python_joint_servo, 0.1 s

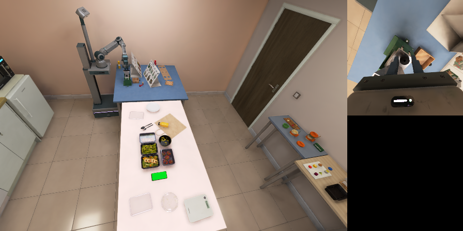R joints -32 63 -84 123 69 71 145, 428 -185 190, 0 0 -100, 78 63 0, 34. Torso joints 594. Base. Camera 452 -2323 1430, 27 64 -72, 96 -25 13
arm.servo_j([-0.557, 1.096, -1.468, 2.142, 1.211, 1.240, 2.531])
arm.gripper.move(0.034)
torso.move(0.594)
base.move(0.000, 0.000, 0.000)

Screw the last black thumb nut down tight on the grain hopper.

arm.servo_j([-0.545, 1.017, -1.412, 2.145, 1.159, 1.161, 2.057])
